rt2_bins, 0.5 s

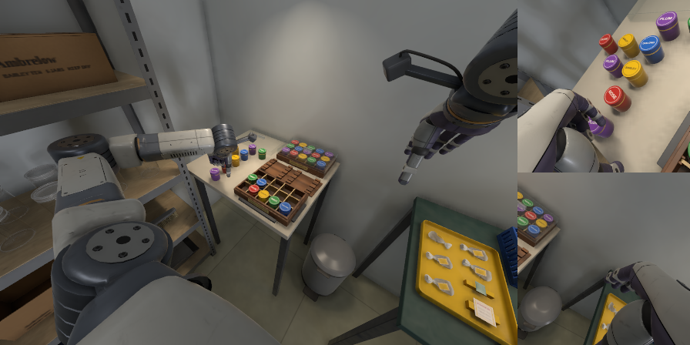R 519 -1 335, 0 0 -100, 100 0 0, 96, tips 15 -12 123, 21 106 124, 4 106 125, -13 107 122, -28 104 102. L 452 514 91, -1 0 -100, -39 -92 1, 33, tips 15 -14 124, 15 -80 125, 6 -43 74, -10 -40 66, -22 -39 60. Base. Camera 115 54 544, 58 49 -65, 64 -77 0

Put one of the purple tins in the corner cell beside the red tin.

0 128 128 128 128 128 128 0 128 128 128 128 128 128 128 128 128 128 128 128 128 128 128 124 178 114 128 127 148 168 128 128 128 128 128 128 128 128 128 128 128 128 128 128 128 128 128 128
